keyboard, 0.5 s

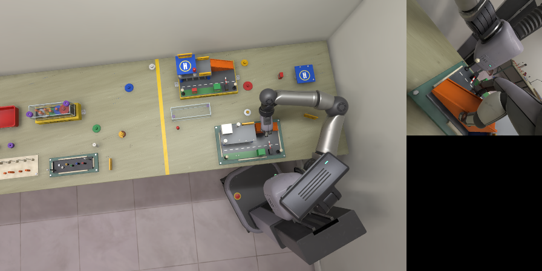R 288 1255 243, 0 100 0, 12 0 -99, 35, tips 12 13 105, 21 61 105, 5 61 105, -8 36 47. Base. Camera 1319, 0 99 16, 100 0 0

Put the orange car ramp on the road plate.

> a4 f5 k1 e1 l1 x15
